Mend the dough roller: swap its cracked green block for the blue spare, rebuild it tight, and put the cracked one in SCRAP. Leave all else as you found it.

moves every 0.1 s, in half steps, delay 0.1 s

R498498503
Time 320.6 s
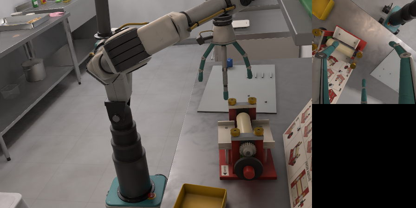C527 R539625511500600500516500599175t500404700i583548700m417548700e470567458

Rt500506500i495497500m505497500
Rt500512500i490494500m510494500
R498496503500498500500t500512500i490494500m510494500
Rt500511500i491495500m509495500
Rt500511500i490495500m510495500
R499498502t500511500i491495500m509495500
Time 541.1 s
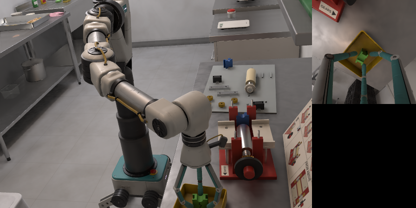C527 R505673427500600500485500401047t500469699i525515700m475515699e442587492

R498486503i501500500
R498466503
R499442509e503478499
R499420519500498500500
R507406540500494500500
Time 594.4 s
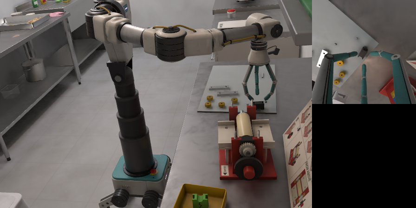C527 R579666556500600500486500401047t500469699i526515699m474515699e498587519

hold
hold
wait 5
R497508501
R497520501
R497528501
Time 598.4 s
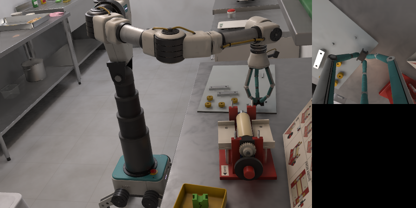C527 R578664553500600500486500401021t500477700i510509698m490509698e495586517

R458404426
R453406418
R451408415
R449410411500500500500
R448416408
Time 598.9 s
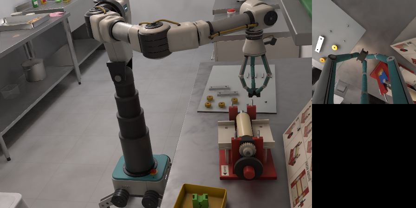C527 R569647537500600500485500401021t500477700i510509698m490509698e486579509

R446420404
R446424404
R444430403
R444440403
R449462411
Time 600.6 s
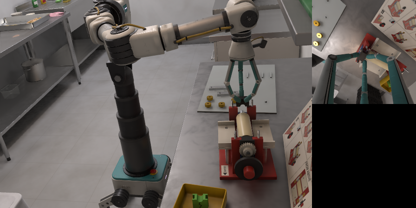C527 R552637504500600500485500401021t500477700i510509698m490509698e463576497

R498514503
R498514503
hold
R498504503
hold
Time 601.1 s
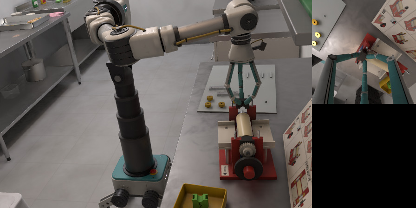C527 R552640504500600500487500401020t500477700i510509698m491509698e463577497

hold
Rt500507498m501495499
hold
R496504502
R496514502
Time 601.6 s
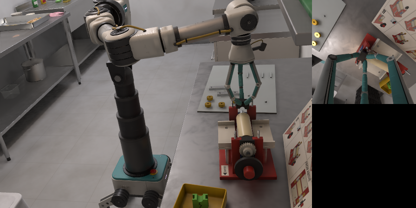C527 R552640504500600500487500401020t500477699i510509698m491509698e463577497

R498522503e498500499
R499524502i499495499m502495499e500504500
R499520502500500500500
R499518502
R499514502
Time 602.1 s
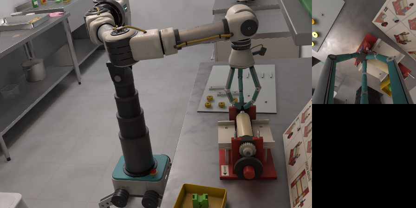C527 R552644504500600500487500401020t500477699i509509698m490508698e463577497

R499508502
hold
hold
Rt500505499i500496500m502496499
Rt500502500i500499500m501499500
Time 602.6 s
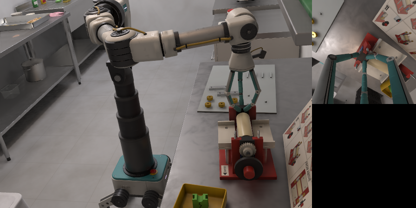C527 R551646504500600500487500401020t500477699i509509698m490508698e463578497

Rt500499500i501500500m499500500
Rt500499500i501501500m499501500
Rt500498500i502501500m498501500
R499494504t500498500i503501500m498501500
R498478503t500495500i508503500m493503500
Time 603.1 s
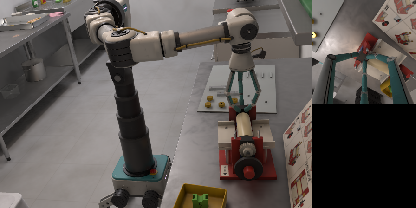C527 R552646504500600500487500401024t500474700i510510698m488509699e463578497

R498458503t500498500i508502501m493503501
R498438503t500494500i512504501m489505501
R498432511t500497500
R498438532t500499500m494502500
R495454562t500503500i502501501
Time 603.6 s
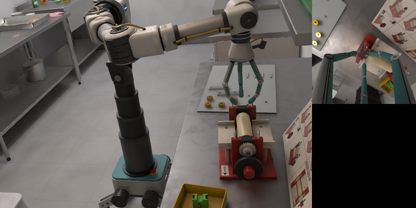C527 R552637504500600500487500401047t500467700i524514699m476515699e463576497

R496476596500502500500
R494494624i501500500
R495510638
R494520643
R494526643e539506517
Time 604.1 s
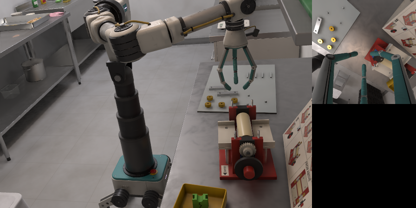C527 R551635529500600499486500401047t500470700i526515699m474515699e468575499

R492532641502502501500e546506521
R492536641e551508524
R493538640e553510528
R492540639e559514534
R493542637
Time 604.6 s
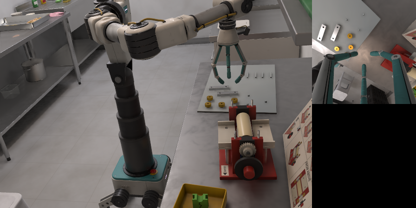C527 R550643558500600500485500401047t500470700i526515699m474515699e480576505

R493546637500502500500
R494550635
R494552635
R492554634
R493558633
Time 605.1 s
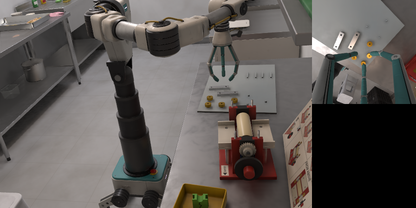C527 R549653586500600499484499401047t500470700i526515699m474515699e495581517

R494562628501502498500
R493568618
R493568604e548534561
R495562576
R497550548
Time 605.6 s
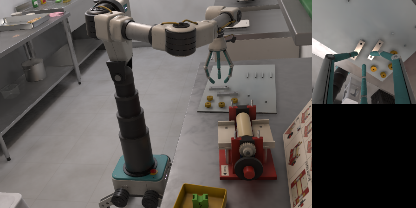C527 R548666608500600499483499401047t500470700i526515699m474515699e506588529

R499530523
hold
R498504503
hold
hold
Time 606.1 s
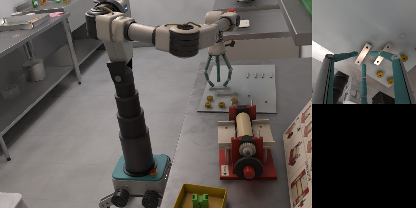C527 R548672612500600500483500401047t500470700i526515699m474515699e509591533

hold
R497508501
R497520501
R497528501
R499526502
R498516503
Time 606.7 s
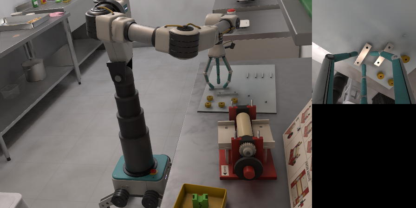C527 R548675612500600500483500401047t500470700i526515699m474515699e509593533

hold
hold
Rt500503500i498499500m502499500
Rt500506500i496498500m504498500
hold
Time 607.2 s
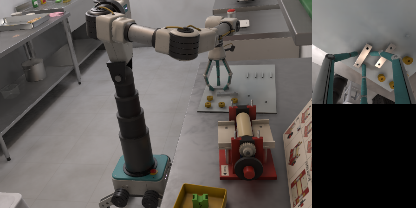C527 R548677612500600500483500401046t500471700i525515699m474515699e509593533

Rt500506500i496498500m504498500
Rt500506500i496498500m504498500
Rt500501499i496498500m504498500
Ri496498500m504497500
Rt500499500i501500500m504497500
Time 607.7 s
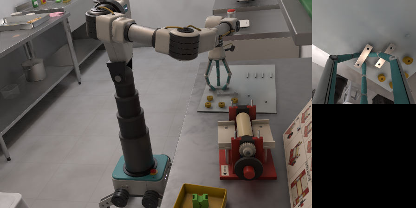C527 R548677612500600500483500401031t500478699i519512699m481512699e509593533

Rt500499500m504497500
Rm500499500
Rt500504499i494496499m504497499
Rt500508498i489493497m508495497
hold
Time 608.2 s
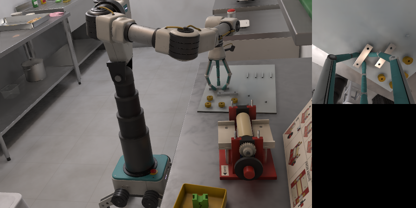C527 R548677612500600500483500401027t500477699i517510699m485509699e509593533

Rt500508498i495495499m506495498
Ri496496498
hold
hold
R499480502
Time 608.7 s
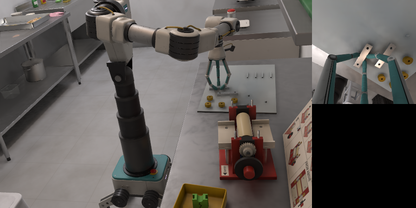C527 R548677612500600500483500401021t500478699i511509698m489509698e509593533

R499458494
R500432471i499495499
R497418443
R497416414
R495420396
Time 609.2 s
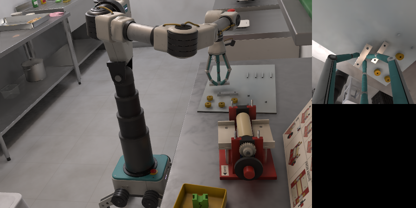C527 R548666606500600500483500401021t500478699i511509697m490509698e504587526

R496426384
R494434379
R494438376
R493444373
R494446371m502494498
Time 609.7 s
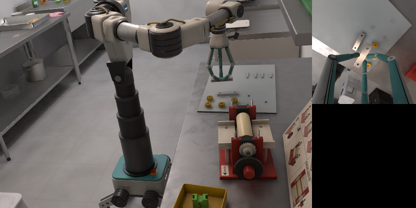C527 R547652581500600500483500401021t500478699i511509697m490509698e489581511

R496448370e418476446
R496452370e421478452
R496454370e424482459
R494458369e426484463
R494458369e430486468
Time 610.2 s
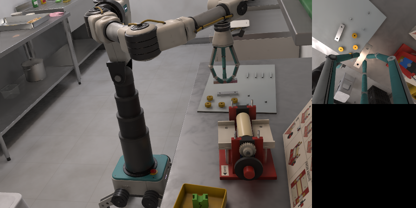C527 R546643556500600500483500401021t500478699i511509697m489509698e475577502

R495462367499498502500
R495460367
R495464367
R495466367
R495468367
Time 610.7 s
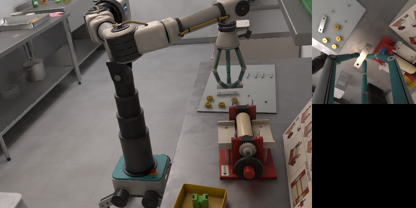C527 R546635527500600501484501401021t500478699i511509697m489509698e463575497

R494470364
R494472364i499495500m502494499
R494474364
R493478366
R494482364
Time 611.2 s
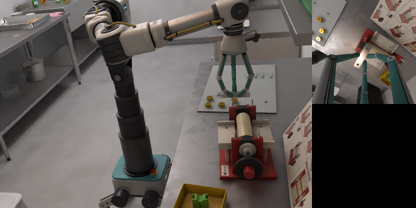C527 R545630498500600501484501401021t500478699i512508698m489509698e457573495

R494490364
R494496364
R495508374
R493520387
R496530420
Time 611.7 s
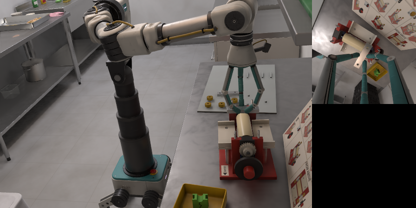C527 R544629466500600501484501401021t500478699i512508698m489509698e462572497

R496534452
R496524481
R498512496498498499500
Ri499495499m501493499
hold
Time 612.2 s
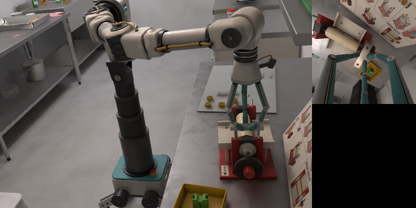C527 R544635457500600500485500401021t500478699i512508698m489509698e464573498

hold
hold
hold
R497494505
hold
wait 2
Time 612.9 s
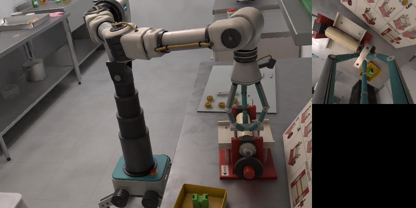C527 R544635457500600500485500401021t500478699i512508698m489508698e464573497

hold
R499502504
R499508504500502500500
R499514504
R498512503
R498508503
hold
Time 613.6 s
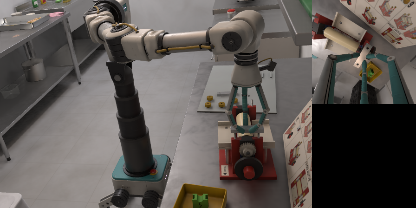C527 R544637457500600500484500401021t500478699i512508698m489508698e464574497

hold
hold
R498506503
R498514503i500494499
R498520503
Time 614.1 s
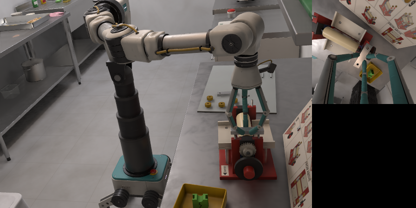C527 R544639457500600500484500401021t500478699i512508698m489508698e464575497

R498518503
R497516505
R497512505
R498508503
R498502503
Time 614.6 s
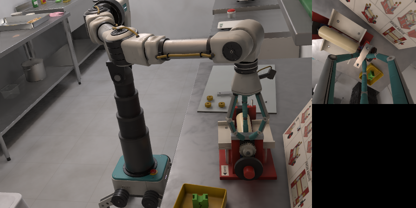C527 R544643457500600500484500401021t500477699i512508698m489508698e464577497

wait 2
Rt500504499i500497499m500497499
R498498503500498500500t500499500i500500501m500500501
Ri501500500m499500500
R498498503500500500500t500499500i502501500m498501500
Rt500498500i503501500m497501500
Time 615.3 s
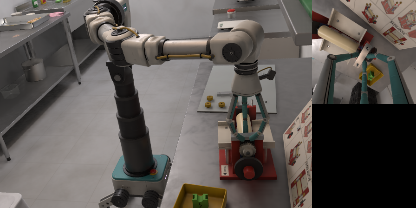C527 R544643457500600500485500401024t500475699i513509698m488509699e464577497

R498494503t500497500i503501500m497501500
R498478503t500492500i510505500m489506500
R498460506t500495500i510505501m489505501
R499440512t500498500i508504501m491504501
R499430523t500502500i504502501
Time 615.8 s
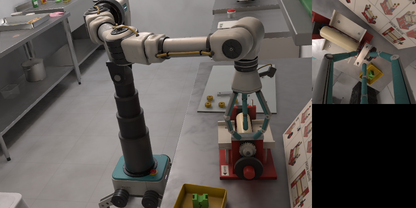C527 R544638457500600500484500401045t500469699i524514699m476515700e464575497

R501432553
R503442586m499500500
R506460614
R506476629
R508490635500500500500
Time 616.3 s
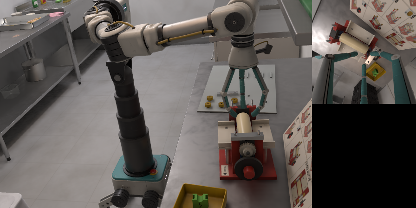C527 R545628471500600500485500401046t500470699i525515699m475515700e461572496

R509500638
R508506640
R508510640
R507514637e512504503
R507520637e522506507
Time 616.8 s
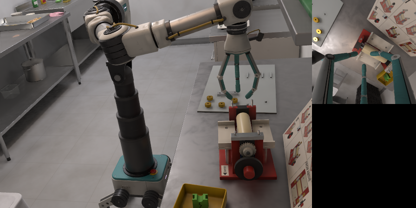C527 R548629500500600499485499401046t500470699i525515700m475515700e460574496

R508522635
R509524638
R508528635
R508530635
R508534633
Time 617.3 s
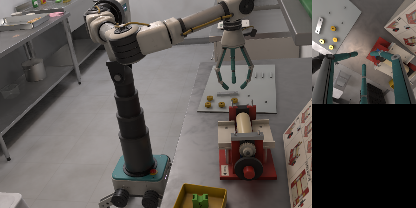C527 R550635528500600500484500401046t500470699i525515700m475515700e466576498

R508536633
R508538633
R509540631e560514533
R507544630
R508548628500502500500
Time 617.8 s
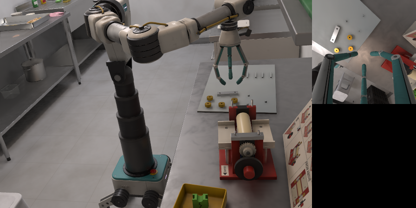C527 R552644558500600500484500401046t500470699i525515700m475515700e481580506

R507552627
R508558625
R506564621
R507570615
R506576600
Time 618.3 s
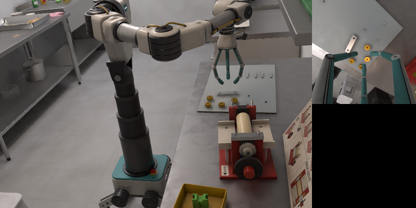C527 R554656581500600499484499401047t500470699i525515700m475515700e493584515

R505580583
R501570556
R501554532
R498532513501500498500
hold
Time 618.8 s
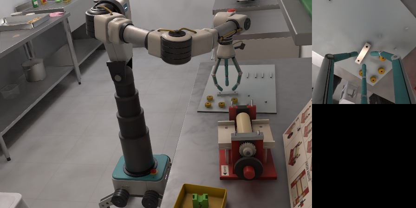C527 R555670595499600500484499401047t500470699i525515700m475515700e502592524

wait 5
R499498502
hold
hold
R497510501
R497522501
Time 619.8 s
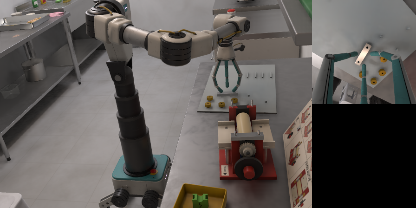C527 R555672595500600500484500401047t500470699i525515700m475515700e501593524

R497530501
R499528502
R499518502
hold
hold
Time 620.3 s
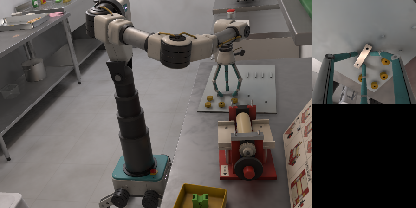C527 R555677594500600500484500401047t500470699i525515700m475515700e501596524

Rt500503500i498498500m503498500
Rt500505500i496497500m505497500
Rt500505500i496497500
Rt500505500i496498500m505497500
Rt500505500i496498500m504497500
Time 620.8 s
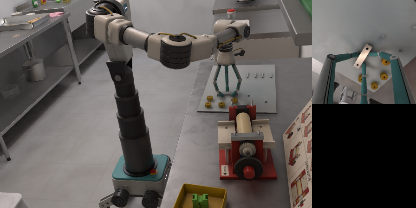C527 R555677594500600500484500401036t500476699i521512699m479512700e501596524

Rt500505500i496498500m504497500
Rt500499500i496498500m501500500
Ri496497500
Ri496497500
Rt500502500i499499500m501498500
